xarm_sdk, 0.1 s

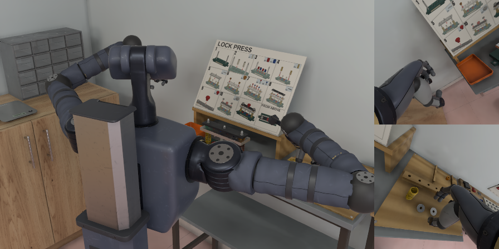R 411 -379 869, 0 1 -100, 86 -51 0, 52, tips 15 14 124, 24 80 125, 7 80 125, -10 41 61, -22 40 56. L 574 273 1001, 0 0 -100, -96 30 0, 27, tips 16 -17 107, 16 -74 108, 6 -43 74, -10 -40 66, -22 -39 59. Base. Camera -777 -562 1561, 81 42 -42, 46 -89 -1
right.set_servo_cartesian([411.2, -379.1, 868.5, -179.9, -0.3, 59.3])
right.set_gripper_position(459)
right.move_thumb(15.1, 13.5, 124.1)
right.move_index(24.0, 80.3, 125.2)
right.move_middle(6.7, 80.4, 125.2)
right.move_ring(-10.2, 40.9, 61.4)
right.move_little(-21.6, 39.8, 55.6)
left.set_servo_cartesian([573.9, 273.5, 1001.1, -180.0, -0.1, -107.2])
left.set_gripper_position(236)
left.move_thumb(15.7, -17.3, 107.3)
left.move_index(16.3, -74.4, 107.9)
left.move_middle(5.9, -43.4, 74.0)
left.move_ring(-9.9, -40.2, 65.7)
left.move_little(-21.5, -38.9, 59.4)
base.move(0.0, 0.0, 0.0)

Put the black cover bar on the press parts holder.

right.set_servo_cartesian([423.3, -336.1, 893.4, -179.9, -0.3, 61.3])
right.set_gripper_position(465)
right.move_thumb(15.3, 12.6, 124.1)
right.move_index(23.9, 80.8, 125.1)
right.move_middle(6.8, 81.2, 125.0)
right.move_ring(-10.2, 39.8, 65.0)
right.move_little(-21.6, 38.8, 59.7)
left.set_servo_cartesian([574.3, 273.8, 1000.7, -180.0, -0.2, -107.2])
left.set_gripper_position(193)
left.move_thumb(15.7, -17.3, 106.3)
left.move_index(16.3, -73.4, 107.9)
left.move_middle(5.9, -43.4, 75.0)
left.move_ring(-9.9, -40.2, 66.7)
left.move_little(-20.5, -38.9, 59.4)
